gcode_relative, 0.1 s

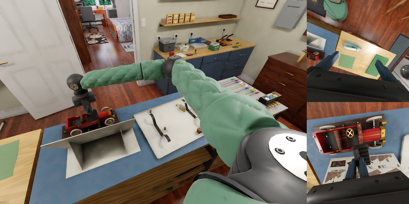R 828 -42 198, -1 0 -100, -5 -100 0, 10. L 469 651 656, 0 0 -100, 0 100 0, 110. Base. Head -34 41. Camera 133 -42 788, 62 -42 -66, -56 -83 1

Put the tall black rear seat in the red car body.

T1 G91 G1 X14.5 Y26.3 Z-1.8 A-0.1 B0.2 C-0.6 S0.1
T2 G91 G1 X-0.1 Y0.4 Z-0.2
